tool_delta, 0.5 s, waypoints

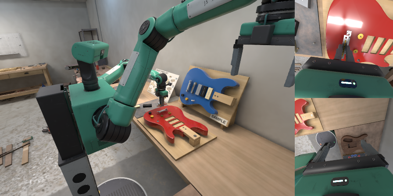R 271 113 346, 0 100 0, 49 0 -87, 110. L 81 516 1008, 0 100 0, 47 0 -88, 13. Base. Camera 655, -3 41 91, 100 6 0

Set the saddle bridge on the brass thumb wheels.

R500501500500500500500 L496564506499501497487 B500500500
